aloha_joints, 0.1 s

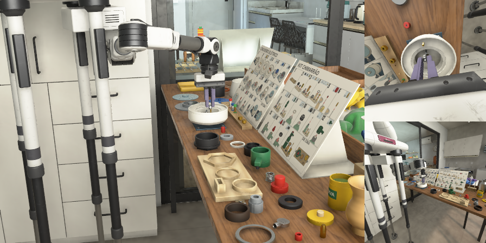R joints 106 105 -93 133 -81 78 -47, 511 -226 92, 0 0 -100, -95 31 -1, 11. Torso joints 613. Base. Camera -273 -1662 527, 40 87 -29, 90 -43 -3
[1.855, 1.831, -1.617, 2.318, -1.411, 1.358, -0.820, 0.10, 0.613, 0.000, 0.000, 0.000]

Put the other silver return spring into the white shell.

[1.865, 1.820, -1.644, 2.331, -1.443, 1.342, -0.815, 0.08, 0.613, 0.000, 0.000, 0.000]
